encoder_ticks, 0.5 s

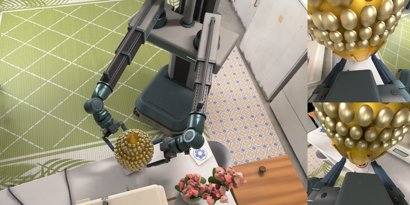R joints -11 137 158 47 -73 -76, 771 137 100, 15 74 -66, 98 -19 1, 80. L joints 20 99 124 47 -77 -78, 746 242 99, 46 -60 -66, -79 -61 0, 80. Torso joints 565. Camera 1041 439 1170, -43 -26 -86, -54 84 2
1925,137,158,2580,1215,1189,80,2277,99,124,2588,1172,1158,80,565

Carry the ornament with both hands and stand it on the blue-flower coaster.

1846,119,140,2581,1253,1221,80,2357,88,112,2615,1095,1088,80,566
